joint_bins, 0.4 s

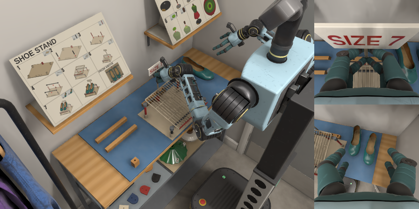R joints -22 38 20 134 -133 69 -90, 452 -321 281, 68 18 -71, 26 -97 0, 93, tips 19 -55 131, 19 54 131, -19 54 131, -19 -54 131. L joints 15 -7 -29 93 -25 -64 122, 593 41 218, 78 0 -63, 0 -100 0, 0, tips 19 2 130, 19 -5 130, -19 -6 131, -19 6 131. Torso joints 870. Base. Camera -184 835 1253, 46 -47 -75, -73 -68 -2

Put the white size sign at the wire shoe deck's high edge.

128 128 128 128 128 128 128 213 128 128 128 128 128 128 128 128 128 128 128 128 127 129 128 129 128 128 128 0 128 128 128 128 128 128 128 128 128 128 128 128 128 128 128 128
